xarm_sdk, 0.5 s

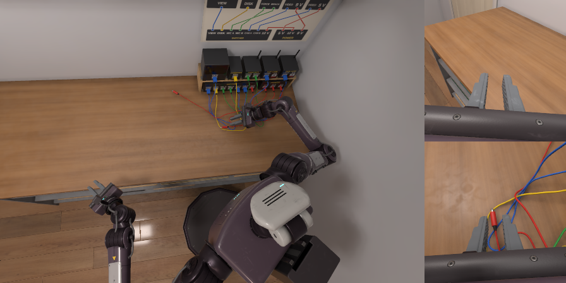R 382 -380 76, 50 49 -71, 70 -71 0, 20. L 579 300 184, 90 8 -42, 9 -100 0, 21. Base. Camera 232 145 1149, 13 -32 -94, -73 -67 12
right.set_servo_cartesian([382.4, -380.2, 76.1, 179.8, -44.8, 44.7])
right.set_gripper_position(155)
left.set_servo_cartesian([579.4, 299.7, 184.4, 179.7, -65.1, 5.6])
left.set_gripper_position(159)
base.move(0.0, 0.0, 0.0)

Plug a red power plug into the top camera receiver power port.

right.set_servo_cartesian([387.9, -368.2, 54.8, 179.6, -45.0, 51.0])
left.set_servo_cartesian([579.2, 299.8, 184.7, 179.4, -65.1, 5.8])
base.move(0.1, -0.2, 0.0)
